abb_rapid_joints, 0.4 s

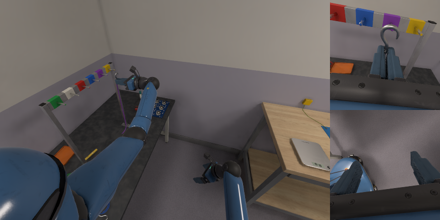R joints -12 11 91 26 -85 124, 531 -20 174, 17 48 -86, 94 -34 -1, 94. L joints 11 55 56 -81 -84 -112, 689 562 561, -4 99 -11, 100 4 -1, 7. Torso joints 783. Base. Head 22 40. Camera 111 33 958, 71 29 -64, 37 -93 0
T_ROB_R: MoveAbsJ [-12.0,10.6,91.3,26.1,-85.2,123.7], vmax, fine, tool0;
T_ROB_R: g_MoveTo 94.0;
T_ROB_L: MoveAbsJ [11.4,54.9,55.8,-81.0,-83.6,-112.3], vmax, fine, tool0;
T_ROB_L: g_MoveTo 7.0;
Set_torso [782.8];
Set_base [0.0,0.0,0.0];
Set_head [21.9,40.1];

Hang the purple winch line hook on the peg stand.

T_ROB_R: MoveAbsJ [-12.1,10.5,91.5,26.0,-85.3,123.7], vmax, fine, tool0;
T_ROB_L: MoveAbsJ [11.4,54.8,56.2,-80.9,-83.6,-112.5], vmax, fine, tool0;
T_ROB_L: g_MoveTo 1.2;
Set_base [25.1,0.2,0.8];
